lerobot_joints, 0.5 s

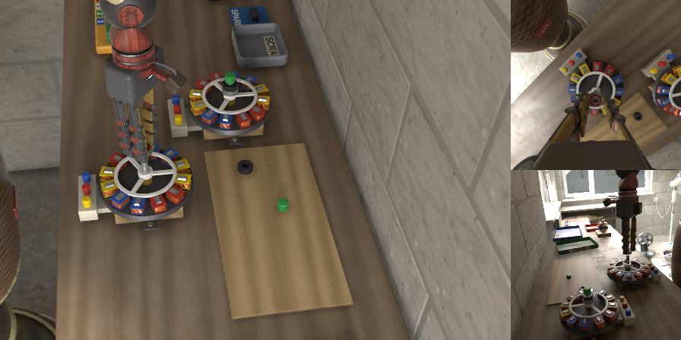R joints 4 -3 42 111 0 29 -139, 433 -27 139, 0 0 -100, 71 71 0, 30. Torso joints 258. Camera 356 -916 984, 21 66 -72, 96 -26 4
{"j1.pos": 4.0, "j2.pos": -2.9, "j3.pos": 42.5, "j4.pos": 111.2, "j5.pos": -0.1, "j6.pos": 29.2, "j7.pos": -138.9, "grip.pos": 22, "t1.pos": 258.4}

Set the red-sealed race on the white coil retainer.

{"j1.pos": 3.9, "j2.pos": -2.0, "j3.pos": 43.2, "j4.pos": 110.8, "j5.pos": -0.1, "j6.pos": 27.9, "j7.pos": -138.9, "grip.pos": 18, "t1.pos": 258.4}
